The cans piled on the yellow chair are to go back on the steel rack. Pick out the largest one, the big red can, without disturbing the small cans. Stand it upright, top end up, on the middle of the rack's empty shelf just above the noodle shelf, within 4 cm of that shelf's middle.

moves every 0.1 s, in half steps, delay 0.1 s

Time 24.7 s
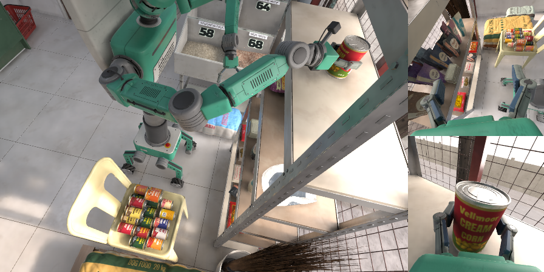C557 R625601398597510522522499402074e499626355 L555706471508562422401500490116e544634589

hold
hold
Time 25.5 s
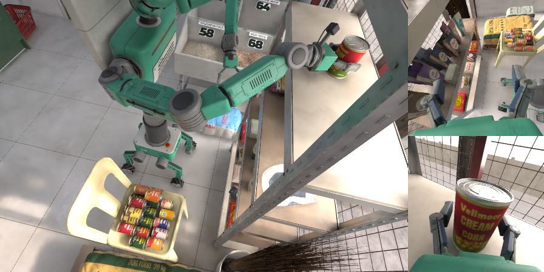C557 R625602398597511522522499402096e499627355 L555706471508562422401500490116e544634589

hold
hold
R478494496
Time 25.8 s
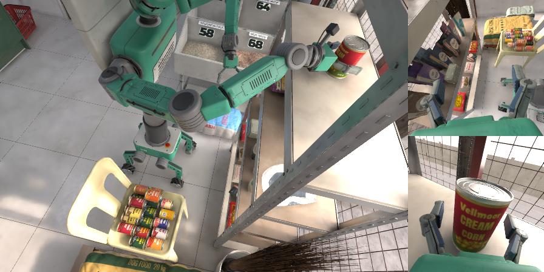C557 R625602398597510522522499402108e499627355 L555706471508562422401500490116e544634589

R449492489
R418486480
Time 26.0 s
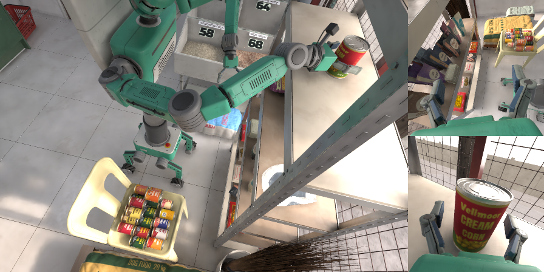C557 R624602398597510522522499402108e498627354 L555706471508562422401500490116e544634589

R397484474
R387482472
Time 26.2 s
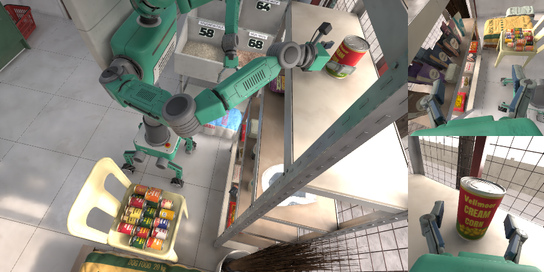C557 R616601397597510521522499402108e493627348 L555706471508562422401500490116e544634589

R384484473e432508438
R388484475
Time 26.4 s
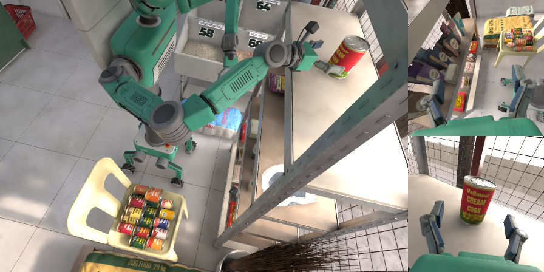C557 R605600394597510521521499402108e486627340 L555706471508562422401500490116e544634589

R393486477
R405484481
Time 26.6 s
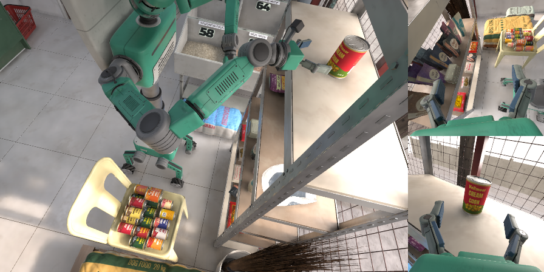C557 R591598390597510521521499402108e474628332 L555706471508562422401500490116e544634589

R416486483
R442492489
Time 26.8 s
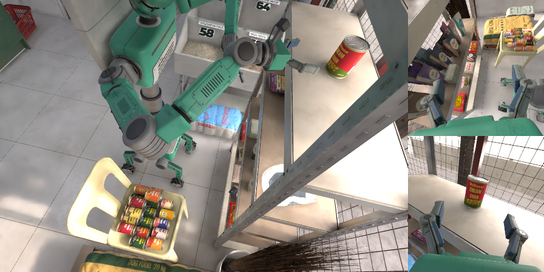C557 R583597389597510521521499402108e471628330 L555706471508562422401500490116e544634589

R472494496
hold
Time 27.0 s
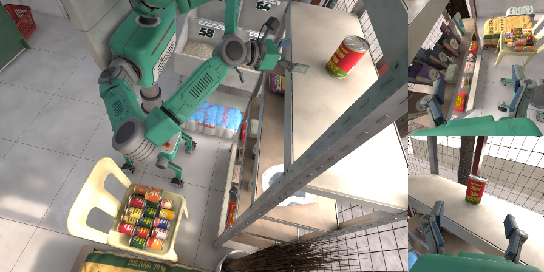C557 R577596387597510521521499402108e466628327 L555706471508562422401500490116e544634589

hold
R499496504
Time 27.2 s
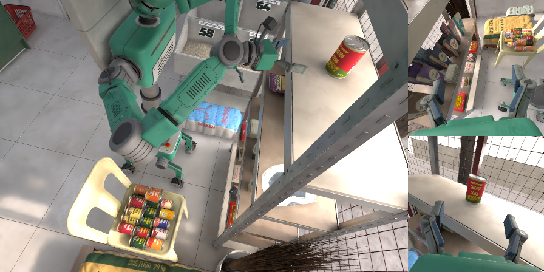C557 R576596387597510521522500402108e465628327 L555706471508562422401500490116e544634589

hold
R495496502
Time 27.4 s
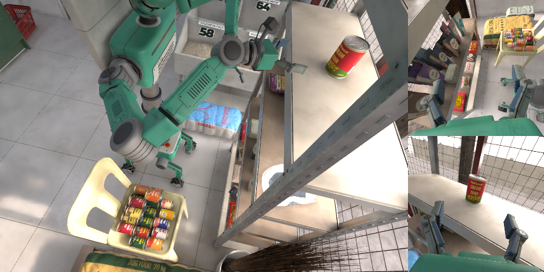C557 R576596387597510522522500402108e465628327 L555706471508562422401500490116e544634589

R495496502
R497494503
